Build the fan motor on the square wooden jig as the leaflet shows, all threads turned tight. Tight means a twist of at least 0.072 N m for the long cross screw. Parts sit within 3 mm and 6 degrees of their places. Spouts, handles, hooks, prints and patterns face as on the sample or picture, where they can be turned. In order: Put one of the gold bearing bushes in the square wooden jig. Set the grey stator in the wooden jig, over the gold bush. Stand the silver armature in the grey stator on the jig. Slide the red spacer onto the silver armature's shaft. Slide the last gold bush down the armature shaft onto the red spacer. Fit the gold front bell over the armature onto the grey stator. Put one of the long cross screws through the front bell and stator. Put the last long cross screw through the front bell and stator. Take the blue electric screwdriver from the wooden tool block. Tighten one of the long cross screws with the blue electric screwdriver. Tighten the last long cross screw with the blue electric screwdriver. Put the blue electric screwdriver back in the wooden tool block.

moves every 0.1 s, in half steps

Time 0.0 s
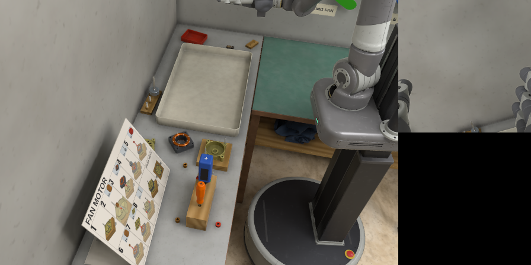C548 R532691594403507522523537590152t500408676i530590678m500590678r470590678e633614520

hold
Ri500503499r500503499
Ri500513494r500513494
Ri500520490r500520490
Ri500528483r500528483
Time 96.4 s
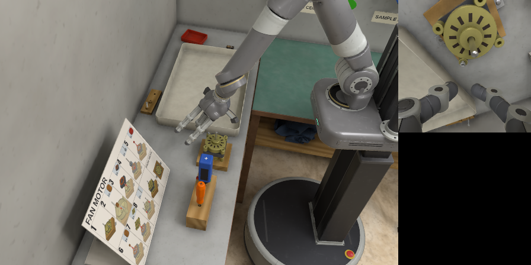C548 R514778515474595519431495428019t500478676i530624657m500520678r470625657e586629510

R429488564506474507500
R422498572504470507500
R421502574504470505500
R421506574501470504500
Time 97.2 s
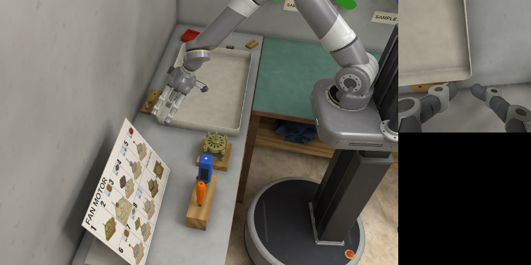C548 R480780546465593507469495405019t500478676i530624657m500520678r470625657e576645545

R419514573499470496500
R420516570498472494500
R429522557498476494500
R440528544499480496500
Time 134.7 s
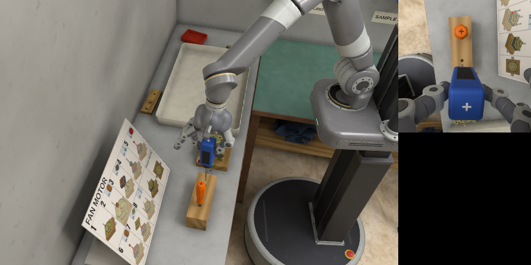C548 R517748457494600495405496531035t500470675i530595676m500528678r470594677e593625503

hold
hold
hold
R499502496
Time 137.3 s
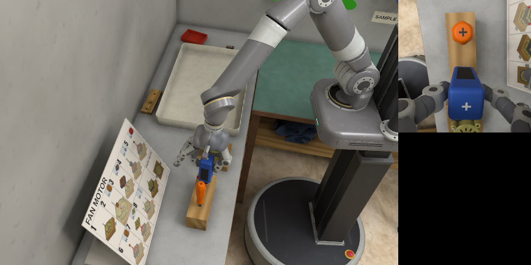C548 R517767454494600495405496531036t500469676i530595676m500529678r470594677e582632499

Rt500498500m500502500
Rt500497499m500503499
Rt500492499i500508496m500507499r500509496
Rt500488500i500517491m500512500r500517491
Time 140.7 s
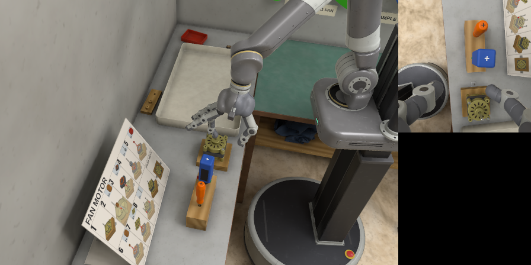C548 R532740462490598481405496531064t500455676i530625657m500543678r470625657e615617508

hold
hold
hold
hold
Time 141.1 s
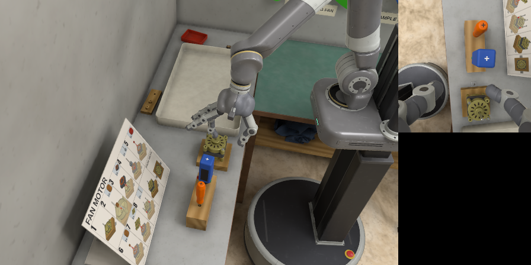C548 R532740462490598481405496531064t500455676i530625657m500543678r470625657e614617508

done
